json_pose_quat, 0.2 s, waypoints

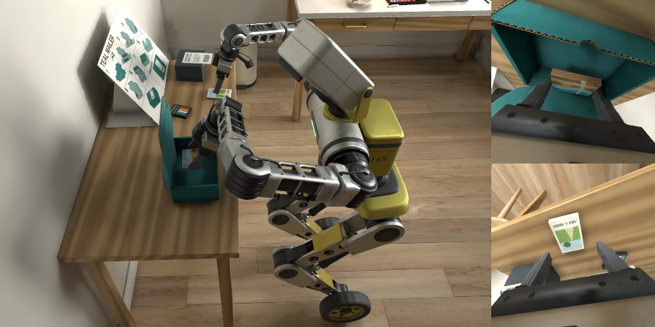R 391 -414 64, 31 -3 -95, 13 99 1, 86. L 472 -9 92, 56 2 -83, -4 100 0, 79. Base. Camera 357 860 985, -4 -68 -73, -100 6 0
{"right": {"position": [0.391, -0.414, 0.064], "rotation": [0.159, 0.064, 0.985, -0.006], "gripper": 0.086}, "left": {"position": [0.472, -0.009, 0.092], "rotation": [0.293, -0.018, 0.956, 0.004], "gripper": 0.079}, "base": [0.000, 0.000, 0.000]}

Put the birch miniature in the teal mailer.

{"left": {"position": [0.472, -0.009, 0.056], "gripper": 0.070}}
